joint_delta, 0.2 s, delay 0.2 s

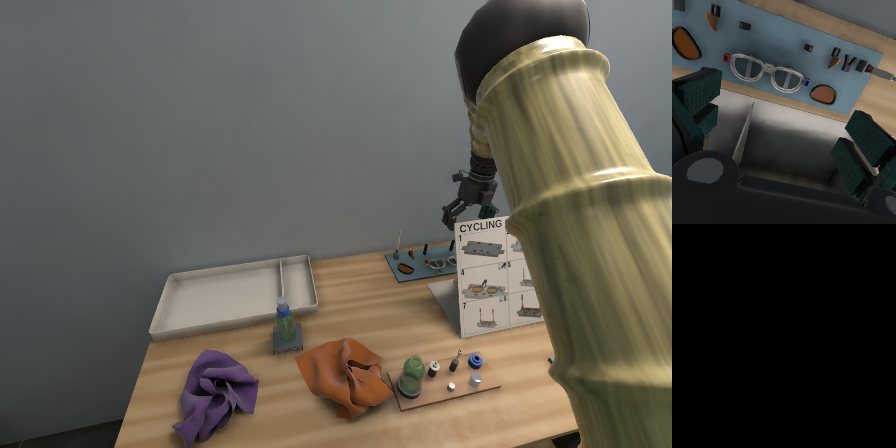R joints 128 -10 -25 81 31 -56 -45, 873 -321 170, -1 0 -100, 30 -95 0, 112. Torso joints 613. Base. Camera 139 8 677, 81 7 -59, 9 -100 0

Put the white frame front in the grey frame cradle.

R496501503505503513497500 B500500500
